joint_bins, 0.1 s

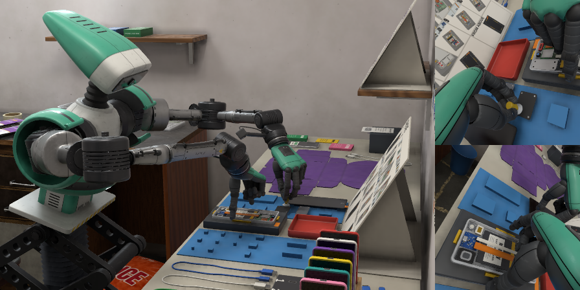R joints 118 40 -102 103 113 -48 -24, 514 -6 45, -2 2 -100, 19 98 2, 67, tips 17 -9 124, 15 102 124, 6 43 74, -10 40 66, -21 39 60. L joints 93 50 -72 100 81 -59 3, 605 116 46, 3 -3 -100, -70 71 -4, 4, tips 15 -36 125, 24 -55 126, 6 -56 125, -10 -43 56, -22 -42 51. Torso joints 130. Base. Camera 907 -1483 614, -29 92 -25, 96 29 -2

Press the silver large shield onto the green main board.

130 130 126 131 124 129 137 190 128 128 128 128 128 128 128 128 128 128 128 128 128 128 128 128 128 128 128 128 128 128 0 128 128 128 128 128 128 128 128 128 128 128 128 128 128 128 128 128 128 128
